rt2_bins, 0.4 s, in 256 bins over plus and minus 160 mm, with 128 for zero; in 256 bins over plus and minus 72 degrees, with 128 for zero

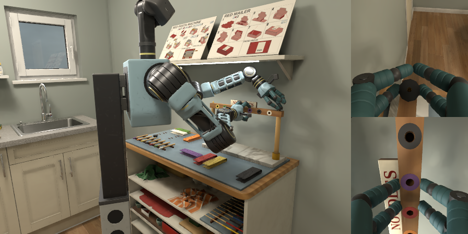R 601 183 1147, 86 50 1, 1 0 -100, 21, tips 19 -17 130, 19 19 131, -19 19 131, -19 -18 131. L 696 26 1191, 41 -64 -66, -85 -53 -1, 0, tips 19 12 126, 19 -3 122, -19 -20 130, -19 20 130. Base. Camera -85 -911 1368, 25 95 -20, 96 -26 -2

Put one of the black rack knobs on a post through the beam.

0 127 129 128 128 128 128 241 128 127 129 128 128 128 128 128 128 128 128 127 130 133 128 128 128 214 157 128 132 129 128 121 130 128 118 130 128 137 130 128 128 128
